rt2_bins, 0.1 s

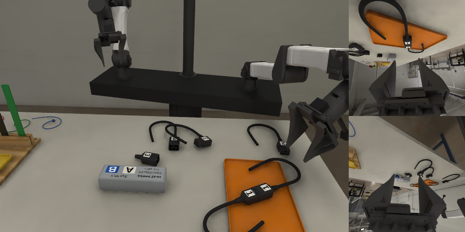R 301 -223 215, 44 31 -84, -57 82 1, 62. L 587 426 127, 43 -62 -65, 80 60 -4, 58. Camera 1193 266 539, -84 -23 -49, -26 97 -1

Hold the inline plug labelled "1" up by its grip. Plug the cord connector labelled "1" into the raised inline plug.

0 128 128 128 128 128 128 44 129 128 131 129 126 128 59
